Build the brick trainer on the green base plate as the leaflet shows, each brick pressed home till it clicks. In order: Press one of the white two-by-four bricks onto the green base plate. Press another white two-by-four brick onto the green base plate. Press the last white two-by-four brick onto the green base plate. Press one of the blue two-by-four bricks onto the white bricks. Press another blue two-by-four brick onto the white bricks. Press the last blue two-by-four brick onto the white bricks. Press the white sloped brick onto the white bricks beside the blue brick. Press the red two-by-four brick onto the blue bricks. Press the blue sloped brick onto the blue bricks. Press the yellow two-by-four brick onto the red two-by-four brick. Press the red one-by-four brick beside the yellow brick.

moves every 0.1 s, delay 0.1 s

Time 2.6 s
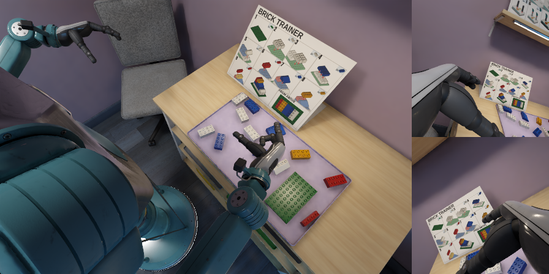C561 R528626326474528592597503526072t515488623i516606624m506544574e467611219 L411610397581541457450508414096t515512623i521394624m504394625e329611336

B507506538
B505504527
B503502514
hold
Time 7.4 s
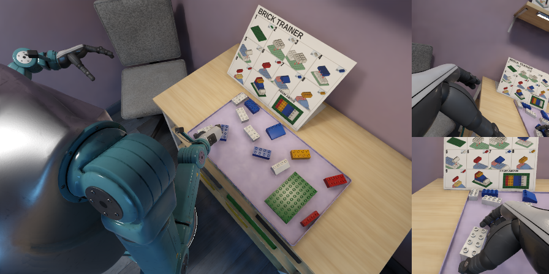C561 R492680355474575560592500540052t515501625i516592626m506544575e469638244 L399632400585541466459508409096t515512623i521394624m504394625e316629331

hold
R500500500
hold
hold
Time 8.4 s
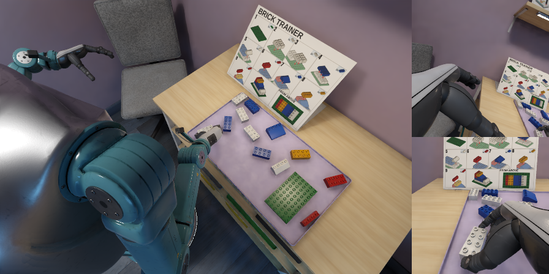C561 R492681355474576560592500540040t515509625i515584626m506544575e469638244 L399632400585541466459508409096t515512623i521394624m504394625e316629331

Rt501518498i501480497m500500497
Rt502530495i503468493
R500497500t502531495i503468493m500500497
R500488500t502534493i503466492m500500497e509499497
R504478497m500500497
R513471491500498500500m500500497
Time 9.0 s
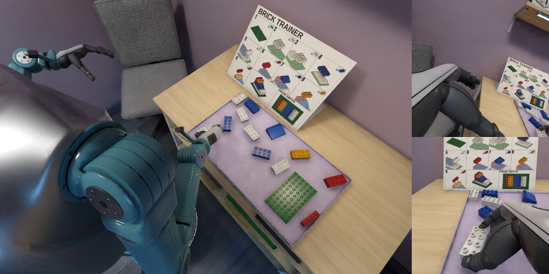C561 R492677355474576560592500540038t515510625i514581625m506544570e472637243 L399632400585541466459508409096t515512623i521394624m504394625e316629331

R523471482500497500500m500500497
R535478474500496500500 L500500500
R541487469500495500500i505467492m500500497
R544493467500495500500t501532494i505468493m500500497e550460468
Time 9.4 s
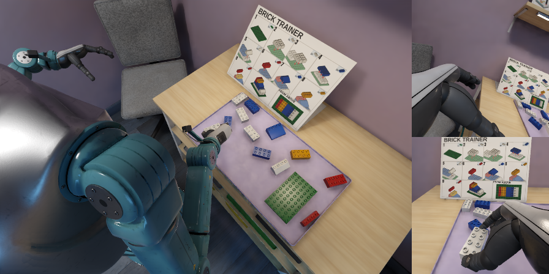C561 R501667348472576559590500543038t516510625i513581625m506544567e484632236 L399632400585541466459508409096t515512623i521394624m504394625e316629331

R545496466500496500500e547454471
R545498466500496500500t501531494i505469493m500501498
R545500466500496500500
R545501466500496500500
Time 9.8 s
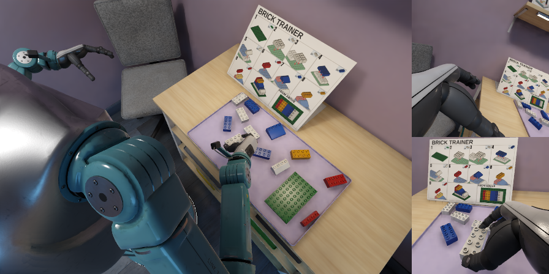C561 R520665333468576557587500549038t515510625i515582625m506544564e504613223 L399632400585541466459508409096t515512623i521394624m504394625e316629331

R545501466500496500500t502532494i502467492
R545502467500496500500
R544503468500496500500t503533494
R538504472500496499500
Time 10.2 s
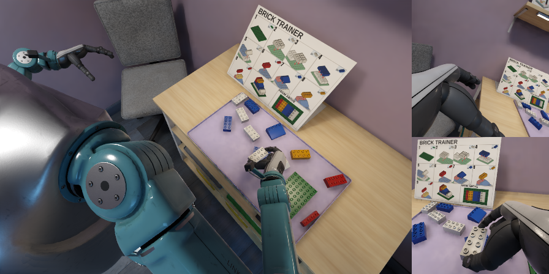C561 R539666319464575555584500555038t514510624i517582626m506545563e519591221 L399632400585541466459508409096t515512623i521394624m504394625e316629331

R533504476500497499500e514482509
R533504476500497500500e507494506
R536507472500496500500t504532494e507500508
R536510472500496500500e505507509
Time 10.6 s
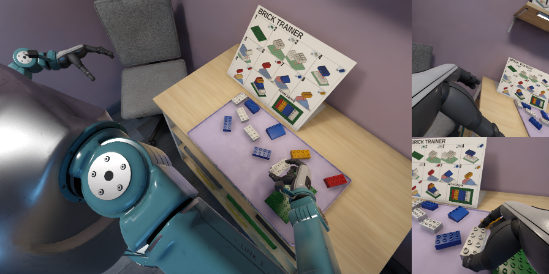C561 R555667307461575553581500559038t514510624i516582626m506545563e526582225 L399632400585541466459508409096t515512623i521394624m504394625e316629331

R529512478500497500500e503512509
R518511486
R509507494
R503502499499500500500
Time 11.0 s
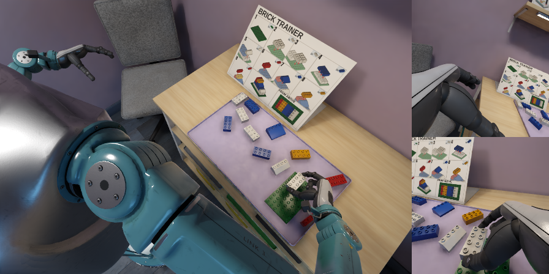C561 R567672298459575551578500563038t515510625i516582626m506545563e528586229 L399632400585541466459508409096t515512623i521394624m504394625e316629331

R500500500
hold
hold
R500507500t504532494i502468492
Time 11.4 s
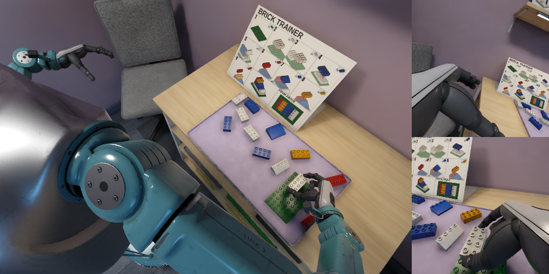C561 R567672298459576551578500563038t515510625i516582626m506545563e529586230 L399632400585541466459508409096t515512623i521394624m504394625e316629331

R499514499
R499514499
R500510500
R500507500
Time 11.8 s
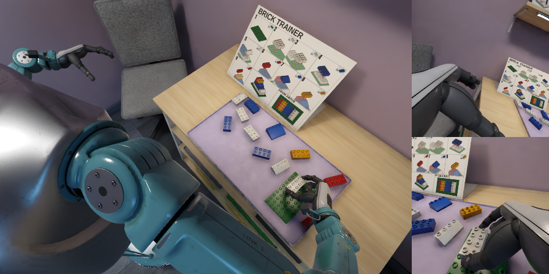C561 R567677297459576551578500563039t517509625i515581625m506545563e528591231 L399632400585541466459508409096t515512623i521394624m504394625e316629331

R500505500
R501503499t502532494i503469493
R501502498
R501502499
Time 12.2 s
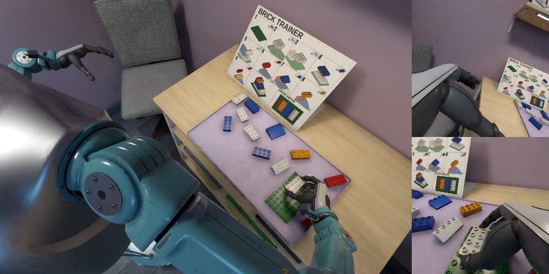C561 R567678297459575551578500563039t517509625i515581625m506545563e528592232 L398632400585541466459508409096t515512623i521394624m504394625e316629331

R501502501t501531494i503470493
R500502501
R499502501
R498502500t500531495i503471494
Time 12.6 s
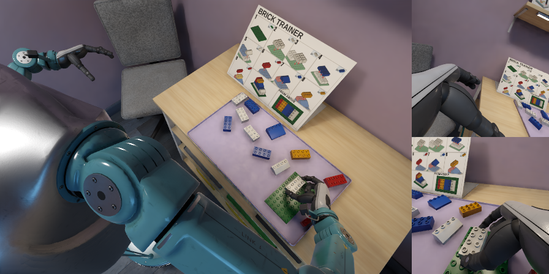C561 R567678298459575551578500563039t517509625i515581625m506545563e528592232 L398632400585541466459508409096t515512623i521394624m504394625e316629331

R497502499
R497502498
R498502497
R499504498
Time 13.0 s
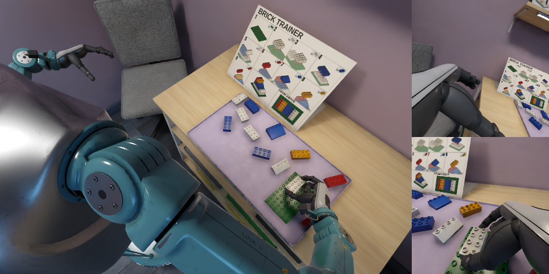C561 R567678298459575551578500563039t516509625i515581625m506545563e528592232 L399632400585541466459507409096t515512623i521394624m504394625e316629331

R500505498t501532494i503469493
R500509498
R499513498
R498515497499500500500
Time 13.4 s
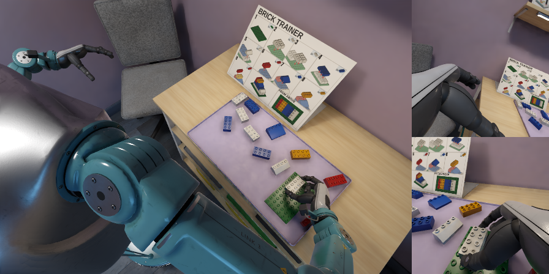C561 R567679297459575551578499563039t518509625i516581625m506545563e528593232 L398632400585541466459508409096t515512623i521394624m504394625e316628331

R498515497t499533494i502468493
R498515496
R498514496
R497514498t498533493i501468492
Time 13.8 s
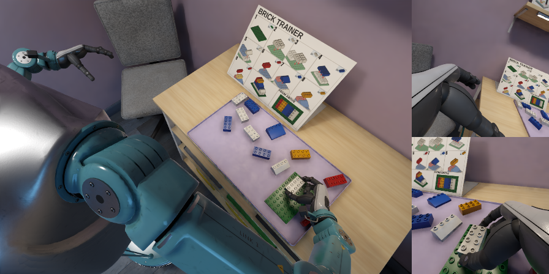C561 R568681297458575552577499564039t520509625i517581625m506545563e527596233 L398632400585541466459508409096t515512623i521394624m504394625e316628331

R495515499
R496515497t497534494i501467492
R498515495i502468492
R497515496t497533495i501469493
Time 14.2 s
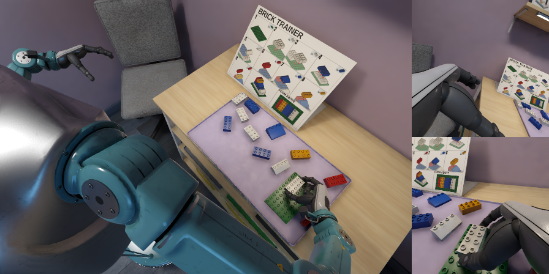C561 R568681297458575552577499564039t521509624i517580625m506545563e528596234 L398632400585540466459508409096t515512623i521394624m504394625e316629331

R496514498t497532495i501470493
R496507500
R497501501
R498500501t497531495i501471494
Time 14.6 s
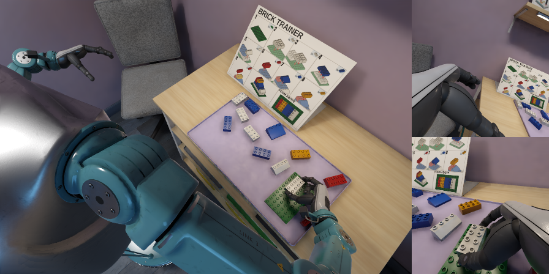C561 R568681297458575551577500564039t520509624i516580625m506545563e528594233 L398632400585541466459508409096t515512623i521394624m504394625e316629331

R498501500
Rt500531495
hold
Rt500523497i502477496
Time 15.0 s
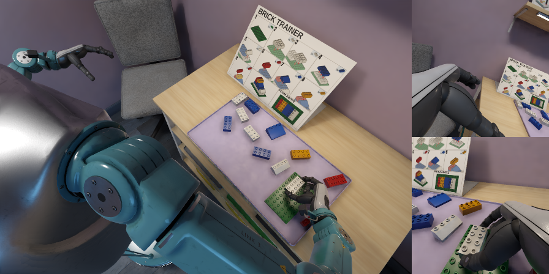C561 R567680297459575551577500563039t518509624i515581625m506545563e528594233 L399632400585541466459508409096t515512623i521394624m504394625e316629331

R499501499t500508500i501492500
Rt500499500i500501500
R499501500t500499500i500501500
Rt500498500i500501500
Rt500498500i500501500
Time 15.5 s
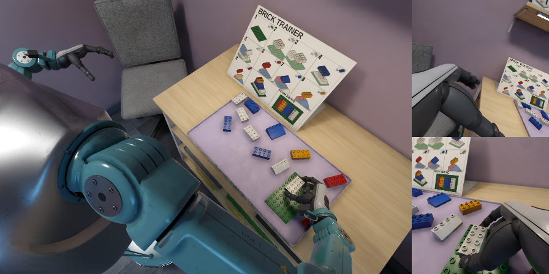C561 R567681297459576551578500563043t518507624i515584625m506545563e528594233 L399632400585541466459508409096t515512623i521394624m504394625e316629331

R500499500t500495500i500505500m500500502
R499493502t498493500i500511500m500499505
R498485507t498495500i500509500m500500506
R494480517t498498500i500504500m500500506
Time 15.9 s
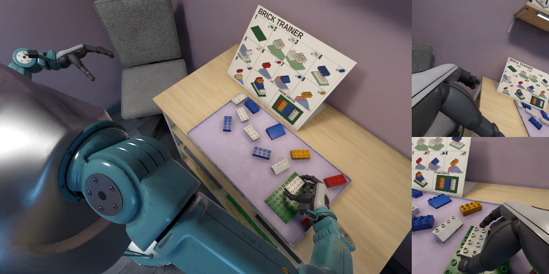C561 R567679298459576551578500563052t517501624i515592626m506544567e528593232 L399632400585541466459508409096t515512623i521394624m504394625e316629331

R490478528m500500506
R486480539i500499500
R483483547
R482486551500501500500m500500501
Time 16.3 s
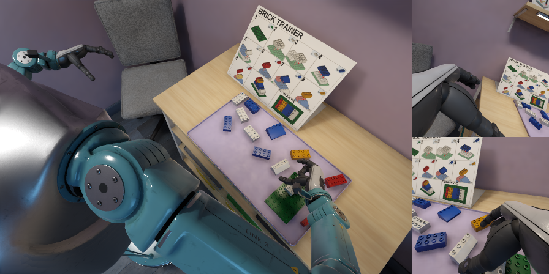C561 R562670311459576551578500563053t516500624i515593625m506544573e531585232 L399632400585541466459508409096t515512623i521394624m504394625e316629331

R483489551
R484493546
R485495542501501500500
R486496539
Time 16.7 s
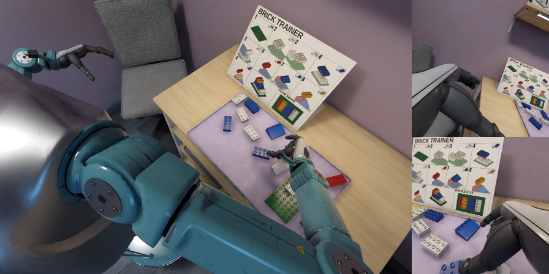C561 R555666332459576551578500562053t516500624i515593625m506544574e535585239 L399632400585541466459507409096t515512623i521394624m504394625e316629331

R487497538
R488497537
R486499540500501500500e503517521
R484500546
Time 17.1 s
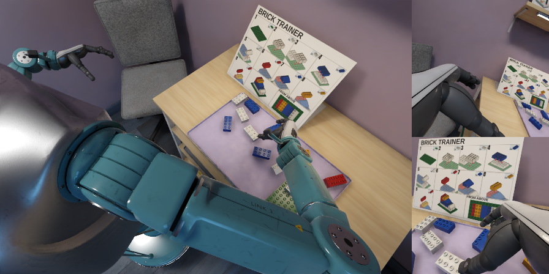C561 R548665350460575552579500561053t516500624i515593625m506544574e538591250 L399632400585541466459507409096t515512623i521394624m504394625e316629331

R481501551
R481501553
R481504552500501500500
R482506550
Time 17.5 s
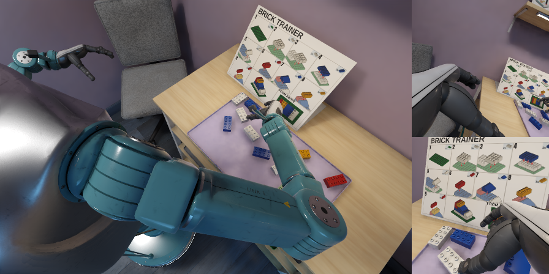C561 R540666372460575552579500561053t516500624i515593625m506544574e536603265 L399632400585541466459508409096t515512623i521394624m504394625e316629331

R484509543
R488511532
R492510519
hold
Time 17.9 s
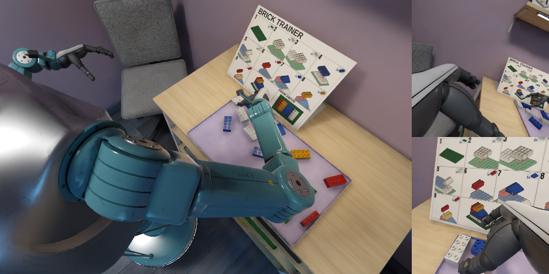C561 R535670386460575552580500560053t516500624i515593625m506544574e533611276 L399632400585541466459507409096t515512623i521394624m504394625e316629331

R500501501
hold
hold
R492509511
R484517521
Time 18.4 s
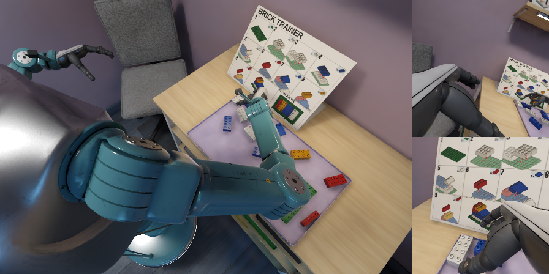C561 R534670387460575552580500560053t516500624i515593625m506544574e532612278 L399632400585541466459508409096t515512623i521394624m504394625e316629331

R486520519
R493519510500501499500
R498515503
R499510500
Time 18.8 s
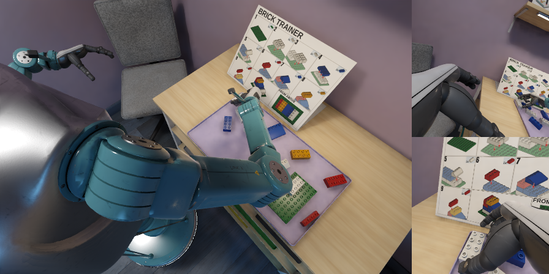C561 R529679394461576552580500560053t516500624i515593625m506544574e525619286 L399632400585541466459507409096t515512623i521394624m504394625e316629331

hold
R500502500
hold
hold
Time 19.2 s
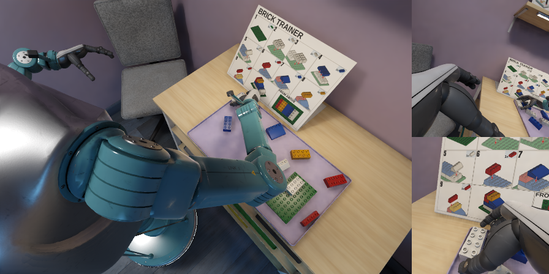C561 R529681394461576553580500560053t516500624i515593625m506544574e524620286 L399632400585541466459508409096t515512623i521394624m504394625e316629331

Rt500503500i500498500
Rt500509500i500492500
Rt500513500i500488500
Rt499512500i500489500
Rt499502500i500498500
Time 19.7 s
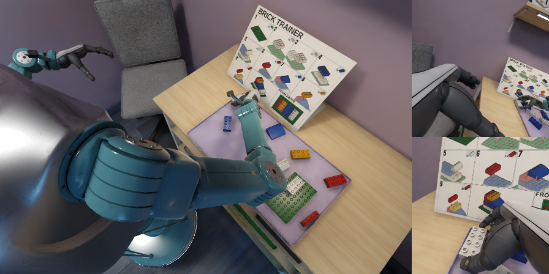C561 R529681394461576553580500560040t516510624i515586626m506544574e524620286 L399632400585541466459508409096t515512623i521394624m504394625e316629331

Rt501512499i501486499m500500498
Rt502525496i502473496m500500497
Rt502531494i503466493m500500497
R499498500m500500497
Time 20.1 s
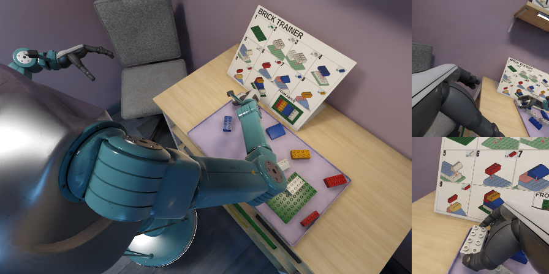C561 R529681394461576553580500560037t515512624i515585625m506544572e524620286 L399632400585541466459507409096t515512623i521394624m504394625e316629331

R499490499t503531493i504464492m500500497
R501480497t502532493m500500497e511489493
R506473488m500500497
R510471477m500500497
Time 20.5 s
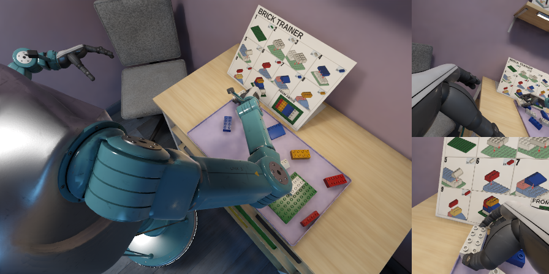C561 R529675393461576553580499560037t515512624i516584625m506544568e526618284 L399632400585541466459508409096t515512623i521394624m504394625e316629331

R514477465
R518485457500499501500t503532493i502466493m500500497
R520492453
R520495452500499500500
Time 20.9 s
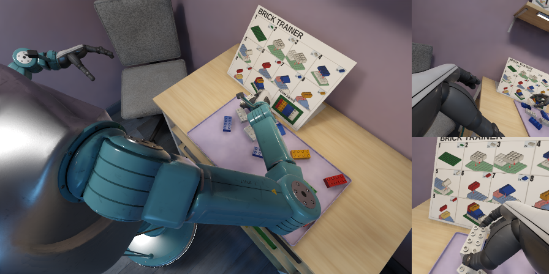C561 R536666377461576552580500560037t515512624i515584625m506544564e534609271 L399632400585541466459508409096t515512623i521394624m504394625e316629331

R520497451i503467493m500501499
R520498451500499500500
R521499451t502531494i504468494
R521500452
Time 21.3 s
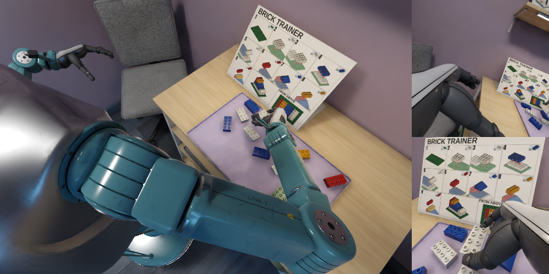C561 R546665354461576552579499561038t516512625i514584625m506545563e537594251 L399632400585541466459508409096t515512623i521394624m504394625e316629331

R518501456500499501500
R516501459
R516502460
R517503459
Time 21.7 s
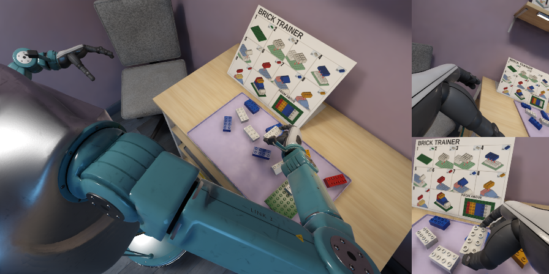C561 R554665336460575552579500561038t516512625i515584625m506545563e536586242 L399632400585541466459508409096t515512623i521394624m504394625e316629331

R518503458500499500500
R519503455
R519504453e492494484
R520505451
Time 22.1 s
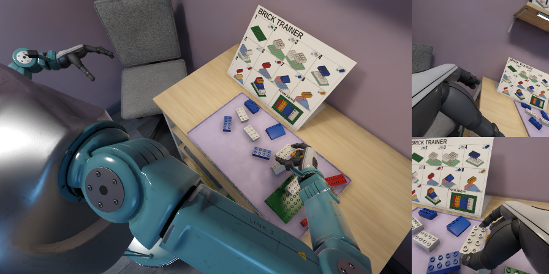C561 R562666317459575552578500562038t516512625i515584625m506545563e533582235 L399632400585541466459508409096t515512623i521394624m504394625e316629331

R520505451
R520507452500499500500
R518509456
R514511466
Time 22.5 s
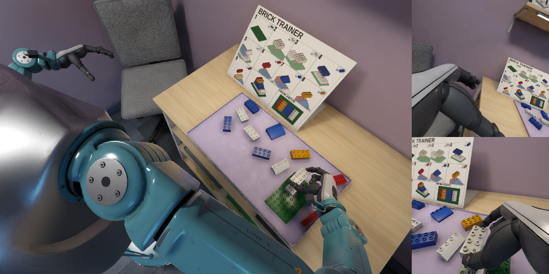C561 R569669299459575551578500563038t516512625i515584625m506545563e531582232 L399632400585541466459508409096t515512623i521394624m504394625e316629331

R510511478
R505507490
R501503497499500500500
hold
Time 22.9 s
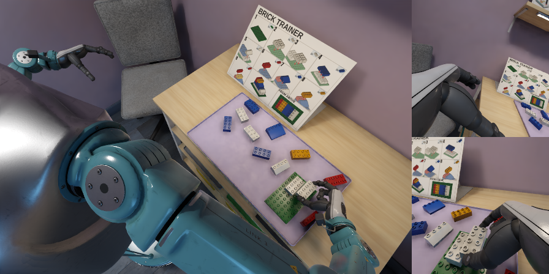C561 R573672291459575551578500563038t516512625i515584625m506545563e530586232 L399632400585541466459508409096t515512623i521394624m504394625e316629331

R500500500
R500501499
R500507498500500499500
R499513498
R498513500500499499500t501530494
